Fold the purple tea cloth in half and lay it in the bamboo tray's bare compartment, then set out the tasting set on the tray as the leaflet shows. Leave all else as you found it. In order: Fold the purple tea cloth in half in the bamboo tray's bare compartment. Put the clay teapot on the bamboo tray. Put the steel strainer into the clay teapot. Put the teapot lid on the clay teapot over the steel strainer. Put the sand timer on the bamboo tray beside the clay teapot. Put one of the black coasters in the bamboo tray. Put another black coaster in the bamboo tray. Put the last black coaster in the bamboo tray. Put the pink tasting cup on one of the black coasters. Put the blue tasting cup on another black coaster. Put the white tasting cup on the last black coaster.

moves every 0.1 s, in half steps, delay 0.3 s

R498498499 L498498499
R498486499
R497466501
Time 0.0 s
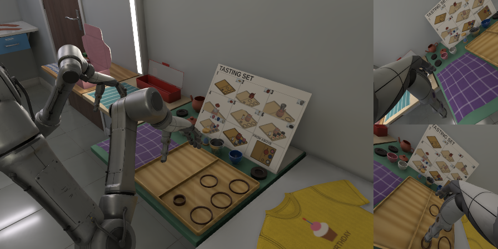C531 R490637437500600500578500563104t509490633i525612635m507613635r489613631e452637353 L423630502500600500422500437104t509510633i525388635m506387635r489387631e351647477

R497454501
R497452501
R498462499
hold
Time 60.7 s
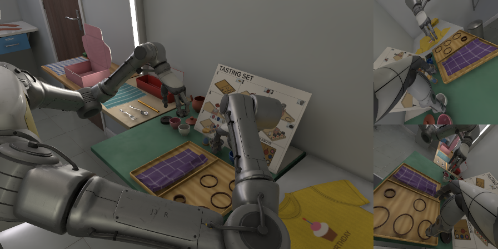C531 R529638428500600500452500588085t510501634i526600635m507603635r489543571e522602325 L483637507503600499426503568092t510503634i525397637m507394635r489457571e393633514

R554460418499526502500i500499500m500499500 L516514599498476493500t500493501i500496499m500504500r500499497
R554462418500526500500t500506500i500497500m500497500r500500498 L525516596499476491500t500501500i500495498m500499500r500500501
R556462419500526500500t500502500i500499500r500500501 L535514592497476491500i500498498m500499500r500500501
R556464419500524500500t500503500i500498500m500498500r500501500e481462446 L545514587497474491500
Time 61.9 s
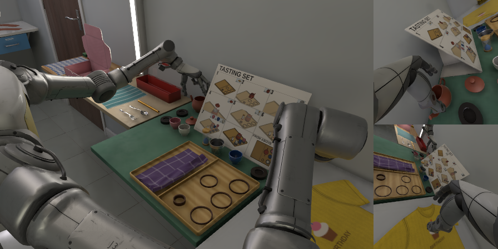C531 R560619383500600502504498600064t512511634i526591635m507592635r489543571e511585287 L506646561519598494406520527089t510501634i525396637m507396635r489456571e409617517

R496498499 Li500504500
L499498498i500503500
hold
L499500498
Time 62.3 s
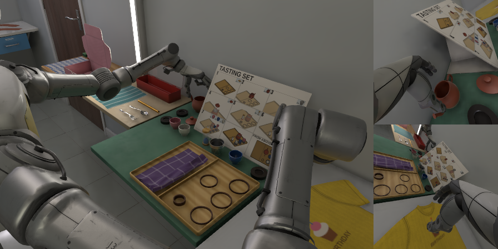C531 R560620382500600501508499600065t512511634i526591635m507592635r489543571e511584286 L511650568523597496404524516091t510502634i525393635m507396635r489456571e414613515

L499516496
L498532493
L498540493
L497540495
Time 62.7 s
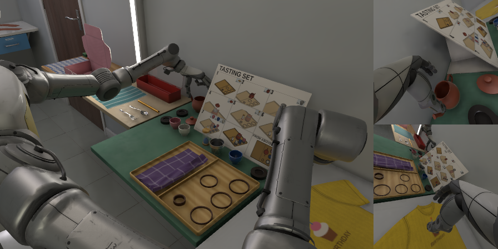C531 R560620382500600501508499600065t512511634i526591635m507592635r489543571e511584286 L511651568523597496404524517090t510502634i525396635m507396635r489456571e414614515

L497536497
L497530497
L497516497
hold
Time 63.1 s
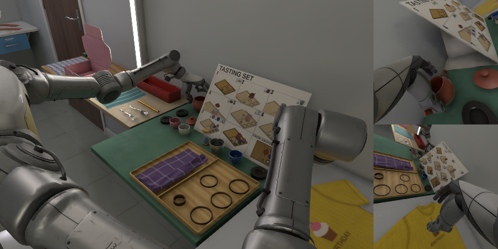C531 R560620382500600501508499600065t512511634i526591635m507592635r489543571e511584286 L511660567523597496404524517090t510502634i525396635m507396635r489456571e415616514

L496498499
hold
hold
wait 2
L495496496
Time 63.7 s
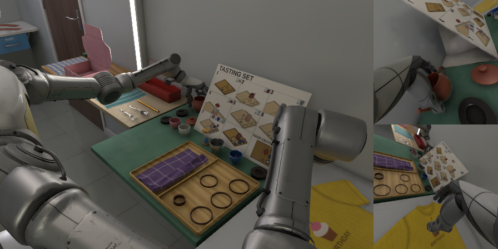C531 R560620382500600501508499600065t512511634i526591635m507592635r489543571e511584286 L511663567523597496404524517090t510502634i525396635m507396635r489456571e416616513

hold
hold
L497496497
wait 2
Lt501496500i500504500m500504500
Lt501495500i500505500m500505500
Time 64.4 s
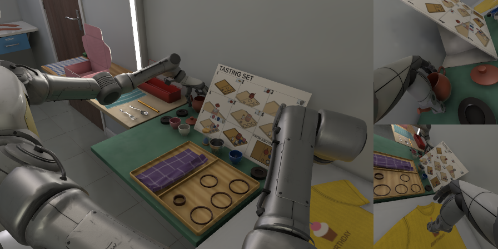C531 R560620382500600501508499600065t512511634i526591635m507592635r489543571e511584286 L511663567523597496404524517090t510502634i525396635m507396635r489456571e415617513

Lt501495500i500505500m500505500
Lt501495500i500505500m500505500
Lt500499500i500505500m500505500
Li500505500m500505500
Li500505500m500505500
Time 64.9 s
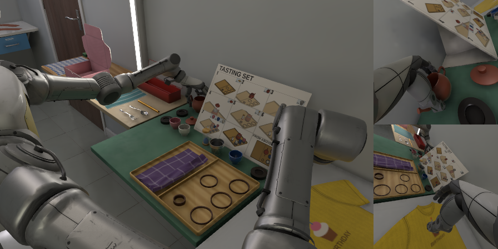C531 R560620382500600501508499600065t512511634i526591635m507592635r489543571e511584286 L511663567523597496404524517080t511497634i525402635m507401635r489456571e415617513

Li500505500m500505500
Lt500495500i500501500m500501500
Lt501485500i500504500m500504499r500500498
Lt501476500i500508500m500507499r500500497
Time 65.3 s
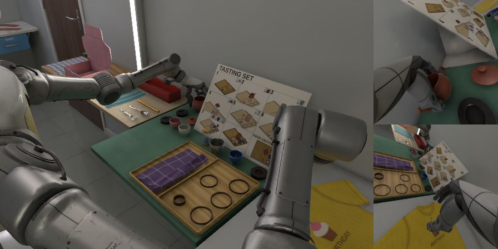C531 R560620382500600501508499600065t512511634i526591635m507592635r489543571e511584286 L511663567523597496404524517075t511497634i525407635m506406635r489456571e415617513

Lt501476499i499510500m500510499r500500497
Lt501476498i499512499m500512498r500500497
Lt501477498i499513499m500513498r500500497
Lt501477498r500500497
Lt501476498r500499497
Lt501476498r500499497
L497486497t501476498r500499497
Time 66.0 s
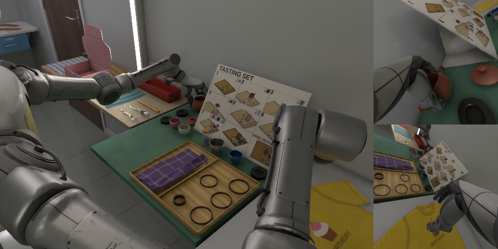C531 R560620382500600501508499600065t512511634i526591635m507592635r489543571e511584286 L511663567523597496404524517071t511494634i526408635m507407635r489456566e415617513

L496468493500504500500t501476498r500499497
L491452481500512500500t501476498m500512498
L483442466500524500500t501476498r500499499
L467448450500530500500t501476498r500499499
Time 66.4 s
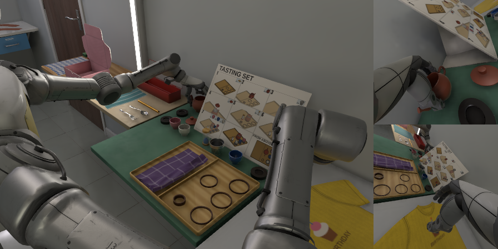C531 R560620382500600501508499600065t512511634i526591635m507592635r489543571e511584286 L511661566523597496404523517071t511494634i526408635m507407635r489455562e415617513

L445460435500530500500t501476498
L430474428498530499500t501477499i497512500
L430480428498532499500t501477499
L442486424498536501500t501476498
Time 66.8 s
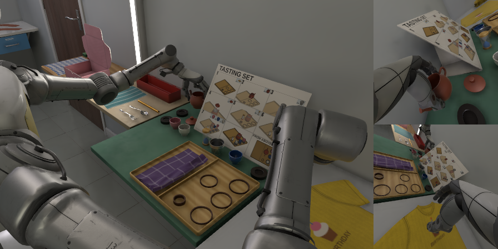C531 R561620382500600501508499600065t512511634i526591635m507592635r489543571e511584286 L507651558522597493408523533070t511494634i527408635m506407635r489454560e411618515

L457488416498538501500t501476498
L473490404498538501500t501476498
L488490396498538501500t501476498
L502490392498536501500t501476498
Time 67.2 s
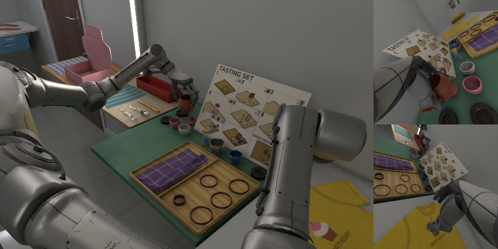C531 R560620382500600501508499600065t512511634i526591635m507592635r489543571e511584286 L494648542520597489419523554070t511494634i526409636m506407635r489454560e398628516

L510490392498532501500t501476498
L519492391498530501500t501476498
L524492392498528499500t501476499
L528492394498530499500t501476499
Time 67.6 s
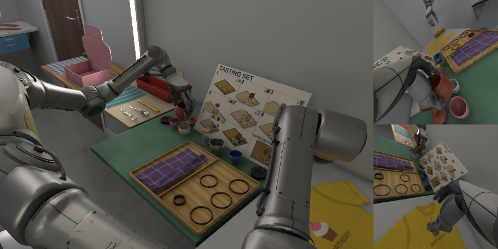C531 R560620382500600501508499600065t512511634i526591635m507592635r489543571e511584286 L492646524516597485433522571070t511494634i526408636m506407635r489454560e397632513

L532492397498530499500t501476499m501511499
L532492397498532501500t501476498e561498464
L532492397498532499500t501476498e564498461
L530492396498532499500t501476498
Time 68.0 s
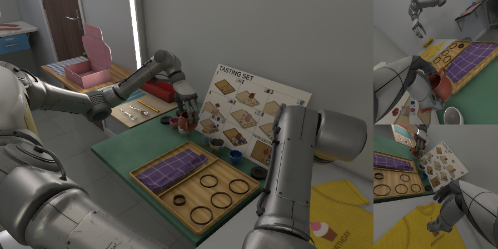C531 R560620382500600501508499600065t512511634i526591635m507592635r489543571e511584286 L498645498512597481452523585070t511494634i526408636m506407635r489454560e404634508

L530492396498532499500t501476498e559478472
L529494398500530500500t501476498e555470477
L528498400500528500500t501476498e558474468
L528506400498530499500t501476498
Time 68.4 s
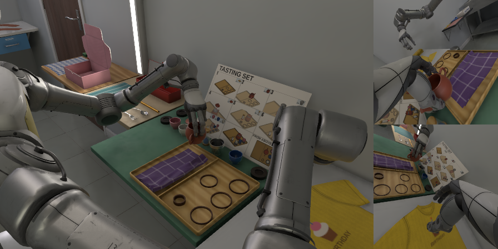C531 R561620382500600501508499600065t512511634i526591635m507592635r489543571e511585286 L504644476506597478473523593070t511494634i526408636m506407636r489454560e417634501

L526518401498532499500t501476498
L521532410498532499500t501476498
L514544427501532498500t501476498i497512499e546480458
L506548447501528498500t501476498m502512498e534474477
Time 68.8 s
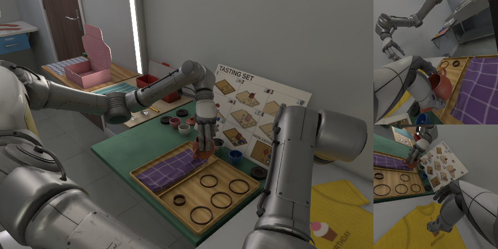C531 R560620382500600501508499600065t512511634i526591635m507592635r489543571e511584286 L511645454501597477495523597070t511494634i526408636m506407636r489454560e429629494

L501540469500520500500t501476498e526472491
L498526485498512499500t501476498e516480495
L497510495t501476498e507490496
Lt501476498m501511498
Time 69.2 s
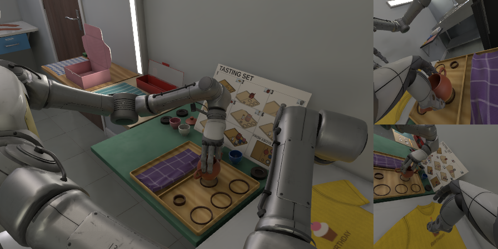C531 R561620382500600501508499600065t512511634i526591635m507592635r489543571e511584286 L514655440496597477516523596070t511494634i526408636m506407636r489454560e438625485

Lt501476498
Lt501476498
Lt501476498
Lt501476498
L497498503t501476498
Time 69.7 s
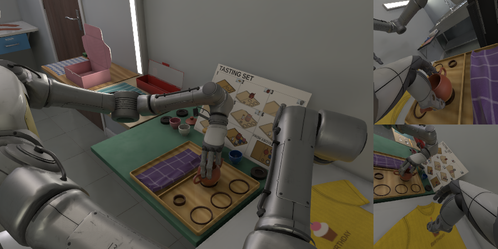C531 R560620382500600501508499600065t512511634i526591635m507592635r489543571e511584286 L514657438495597477520524595070t511494634i526408636m507407635r489454560e440623485

Lt501476498
Lt501476498
Lt501476498
Lt501476498
L498496501t501476498
L498488499502500501500t501476498
L500482500504500501500t501476498
L500486500504500501500t501476498
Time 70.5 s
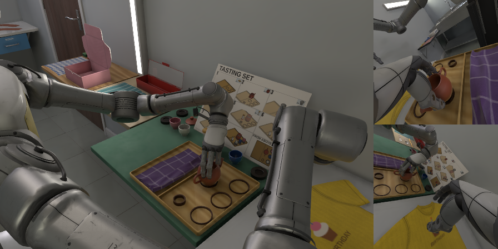C531 R561620382500600501508499600065t512511634i526591635m507592635r489543571e511584286 L514658439495597477520524595070t511494634i526408636m507407635r489454560e440623485

Lt501476498
Lt501476498
Lt501476498
Lt501476498
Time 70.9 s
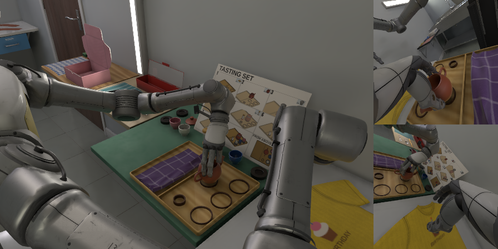C531 R561620382500600502508499600065t512511634i526591635m507592635r489543571e511584286 L515656439494598479519522596070t511494634i526408636m507407635r489454560e441621485

L496504501t501476498
L496512501499500502500t501476498
L496516499t501476498
L496516499t501476498
Lt501476498
Lt501476498
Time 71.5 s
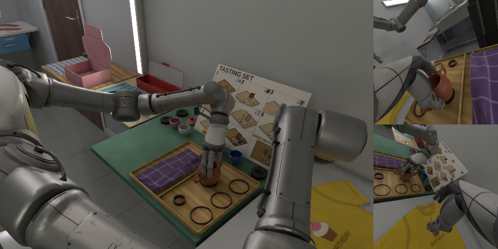C531 R560620382500600501508499600065t512511634i526591635m507592635r489543571e511584286 L514658439493597479519522596070t511494634i526408636m507407635r489454560e441622485

Lt501476498
Lt501476498
L498502501t500482499i498509499m501508499
L498500501t500494500i499503500m500503500
Lt500501500i500500501m500500501
Li500499500m500499500
Lt500501500
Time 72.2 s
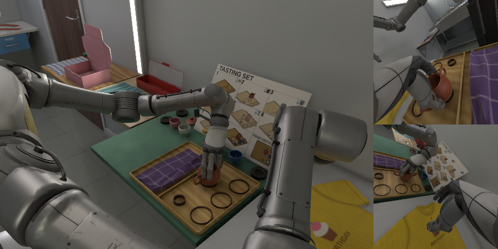C531 R560620382500600501508499600065t512511634i526591635m507592635r489543571e511584286 L514659439493597478519522596072t511495634i526408635m506406635r489454560e441623484

Li500499500m500499500
Lt500503500i500498500m500498500
Lt499506500i499492500m500493500r500501503
Lt499504500i499494500r500501506
Lt500501500m500496500r500501507
L496494499t500498500r500501506
L496480499r500501505
L498464501r500501503
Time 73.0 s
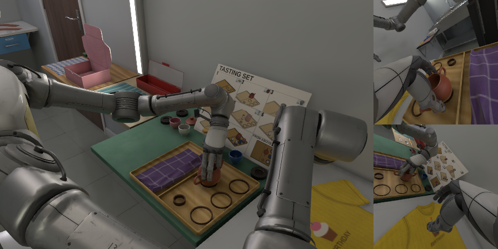C531 R561620382500600501508499600065t512511634i526591635m507592635r489543571e511584286 L514659439493597479519522596086t510501634i526400636m506399635r489455563e441623484

L498446506501498498500r500501502
L500440515504494499500
L507452544509488499500
L515472574511482497500
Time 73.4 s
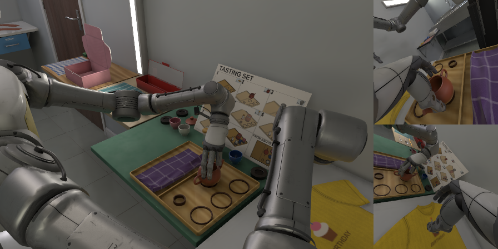C531 R561620382500600501508499600065t512511634i526591635m507592635r489543571e511584286 L514656439493597479519522596085t510500634i525399636m506398635r489456570e441621485

L519486589511484497500
L521492594509488499500
L521494596509488499500
L521498594509488497500
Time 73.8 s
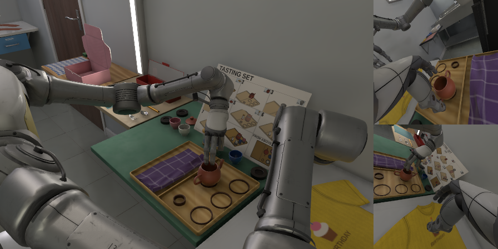C531 R560620382500600502508498600065t512511634i526591635m507592635r489543571e511584286 L516647445495598483513518598085t510500634i525399636m506398635r489457571e440616490

L518502591511486497500
L517508581511484497500
L510512555511486497500
L503514530509490497500
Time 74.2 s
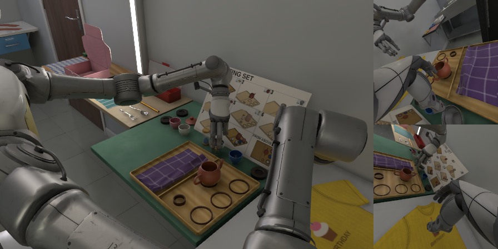C531 R561620382500600501508499600065t512511634i526591635m507592635r489543571e511584286 L522646468498599490502510599085t510500634i525399636m506398635r489457571e441609494

L498508512507494498500
L497502503
hold
hold
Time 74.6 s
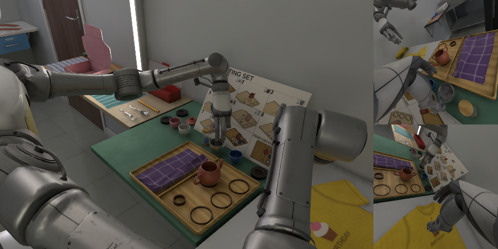C531 R561620382500600501508499600065t512511634i526591635m507592635r489543571e511584286 L525648480500600496493504600085t510500634i525399636m506398635r489457571e441606495

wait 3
L496498499
hold
hold
L494516498t501496500i500502500m500503500
L494532498500498500500t501494500i500504500m500505500
L494540500i500504500
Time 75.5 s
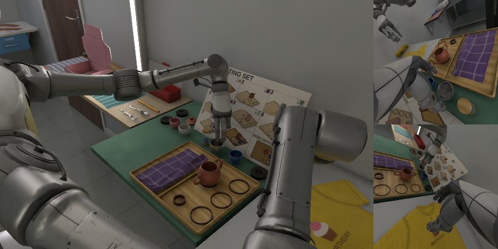C531 R560620382500600501508499600065t512511634i526591635m507592635r489543571e511584286 L525649481501600498491502600085t510500634i525399636m506398635r489457571e441606496

L496538501t501495500i500504500m500505500
L496534501500500500500i500504500m500504500
L496528499t500494500i500502500
L496516499t500499500
